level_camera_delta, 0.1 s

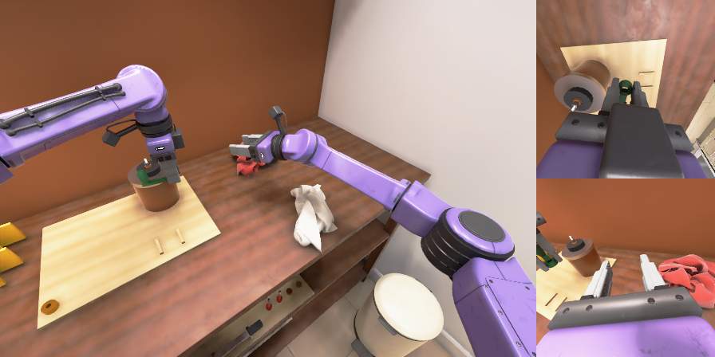R -80 359 569, -84 26 49, 50 0 86, 50. L -237 367 444, 1 100 0, 34 0 -94, 24. Base. Camera 531, 0 65 76, 100 0 0

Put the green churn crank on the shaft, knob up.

R500500500 L465463520500431500476 B500500500
